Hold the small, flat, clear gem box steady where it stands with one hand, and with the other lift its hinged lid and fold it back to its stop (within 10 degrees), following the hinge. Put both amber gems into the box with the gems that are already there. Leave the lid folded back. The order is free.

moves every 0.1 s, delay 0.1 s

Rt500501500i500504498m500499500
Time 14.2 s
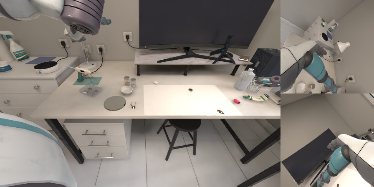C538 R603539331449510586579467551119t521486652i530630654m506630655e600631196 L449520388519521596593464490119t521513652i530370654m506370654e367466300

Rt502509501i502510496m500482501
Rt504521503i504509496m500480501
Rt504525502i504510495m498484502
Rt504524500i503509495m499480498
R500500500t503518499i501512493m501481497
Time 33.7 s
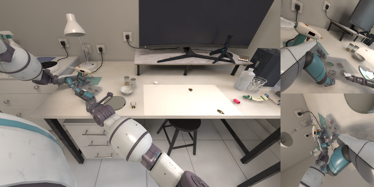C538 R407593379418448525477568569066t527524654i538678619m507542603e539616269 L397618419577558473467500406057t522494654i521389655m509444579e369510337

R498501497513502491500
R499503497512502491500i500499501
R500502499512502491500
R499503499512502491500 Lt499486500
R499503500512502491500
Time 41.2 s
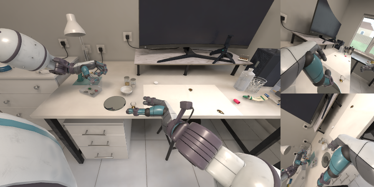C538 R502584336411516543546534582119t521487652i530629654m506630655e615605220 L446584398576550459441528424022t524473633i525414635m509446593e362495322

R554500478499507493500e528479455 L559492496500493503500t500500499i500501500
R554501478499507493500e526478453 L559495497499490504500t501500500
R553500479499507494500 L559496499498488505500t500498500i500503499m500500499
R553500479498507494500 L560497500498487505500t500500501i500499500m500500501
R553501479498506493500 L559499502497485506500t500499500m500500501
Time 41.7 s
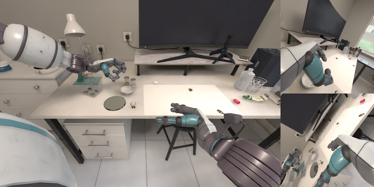C538 R529585326420527554560530574119t521486652i530629654m506630655e629595197 L476581397578555469450523416018t524470633i526417635m509446592e363494322

R553501480499506493500e515474452 L557501504497483508500t500499500
R543501483499506494500e511478460 L546502504497484507500
R531501487499505496500 L534502502497488506500
R523500491499503497500 L525503502497490504500
R523501492499503497500 L523503503498491504500
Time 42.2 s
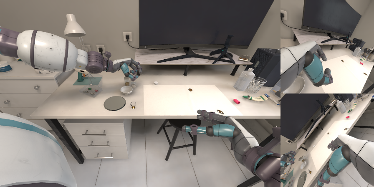C538 R552585318429535561570525567119t521486652i530629654m506630655e635585176 L499582398577562483469513406018t524469633i525415635m509446593e360510327

R527500490499504496500 L529502503498490504500
R537500485499505495500 L536503505497487506500
R548501481499506494500e503477458 L540505507496484508500
R554501479499507494500e501475455 L544505507495481509500
R554501479499507494500e498476457 L544506507495481509500
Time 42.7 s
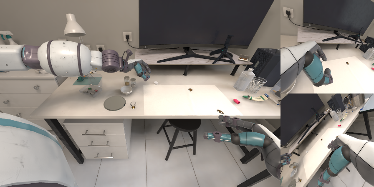C538 R570586311437542566577520561119t521486652i530629654m506630655e637577161 L515583401573568495488505401018t524469633i525415635m509446593e363533336

R553501480499507494500e496477458 L543507507495481508500
R553501479499508493500 L541508508495481508500
R553501479499508493500 L541508508495481509500
R553501479498507493500 L540509508495481509500
R553501479498507494500 L541510508495481509500
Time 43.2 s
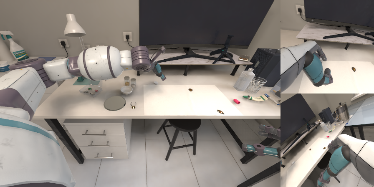C538 R598587300451549572586512550119t521486652i530629654m506630655e635566140 L535587406562578509520496402018t524469633i525415635m509446593e390557355

R551501480499507494500 L540511508495481509500
R549501481499507494500e492485475 L540511508495481509500
R545501482499507494500e493485479 L540511508495481509500
R539500484499506495500 L541512508495481509500e579499512
R532501487499505496500 L540512508495481509500e575484510
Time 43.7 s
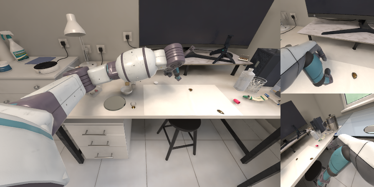C538 R623587291465555576592504539119t521486652i530629654m506630655e630558126 L554592410546587518550492414018t524469633i525415635m509446593e428571366

R525501491499504497500 L539511509495481509500e573474508
R518501493500503497500 L539513509495481509500e573474503
R509500497 L540513510495481509500e574473498
L540514510495482509500e575473492
R500500500 L539516510495482509500e576474486
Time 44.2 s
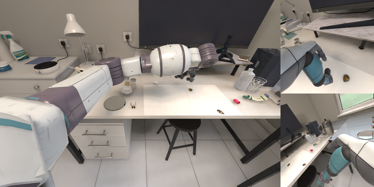C538 R633587287471557577594500535119t521486652i530629654m506630655e628556121 L573598415525594521576494435018t524469633i525415635m509446593e465560369

L538517509495482508500e576475480
L536519509495484507500e575480474
L532520509496486506500e572490469
L526523507497488505500
L519527505498491504500
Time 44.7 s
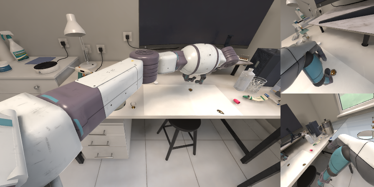C538 R633587287472557577594499535119t521486652i530629654m506630655e628556121 L590608419507598517591500459018t524469633i525415635m509446593e503549358

L511526504499495502500
L504523502
L500515501
L500507500501500500500
hold
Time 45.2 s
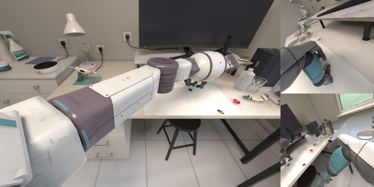C538 R633587287472557577594499535119t521486652i530629654m506630655e629556121 L594617421503599515594502465018t524469633i525415635m509446593e519553348

hold
R500500500
hold
hold
L500501500
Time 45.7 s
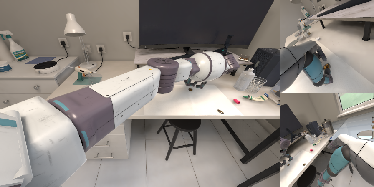C538 R633587287472557577594499535119t521486652i530629654m506630655e629556121 L594617421503599516594503466018t524469633i525415635m509446593e519554348

hold
hold
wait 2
L499502501
L498504501500501500500
L497506500
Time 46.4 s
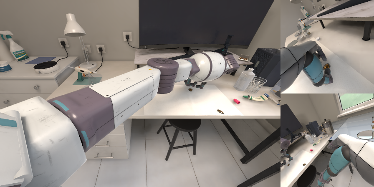C538 R633587287472557577594499535119t521486652i530629654m506630655e628556121 L594618421503599516594503466018t524469633i525415635m509446593e519554348

L497506500500501500500
L497506500
L497506501500501500500
L498506500
L499506500
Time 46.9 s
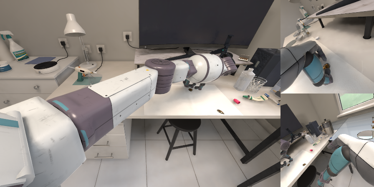C538 R633587287472557577594499535119t521486652i530629654m506630655e628556121 L592621421503599516593503464018t524469633i525415635m509446593e517555350

L500506500
L500506500
L500506500
L500505500
L500500500
